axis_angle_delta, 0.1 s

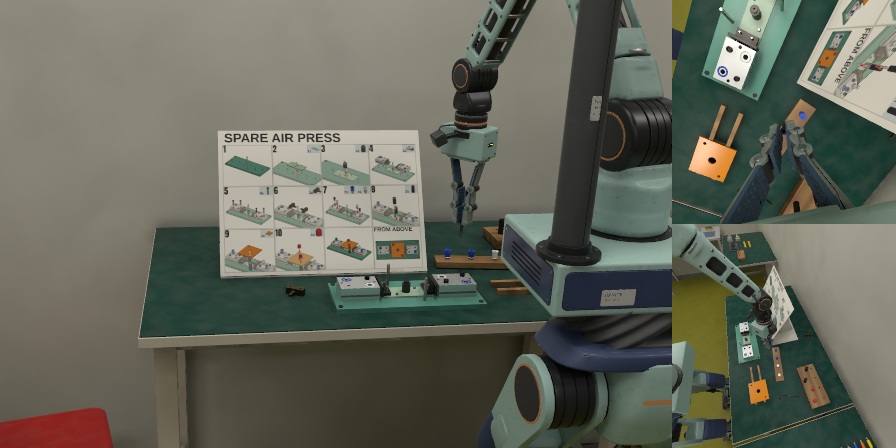R 431 125 126, 1 0 -100, 75 66 1, 8. Base. Camera -1107 630 649, 93 -15 -33, -15 -99 3

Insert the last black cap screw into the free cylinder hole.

position: -2.7 4.2 0.0; rotation: 0.02 0.01 1.00 20.1; gripper: 0.0
base: 0.0 0.0 0.0
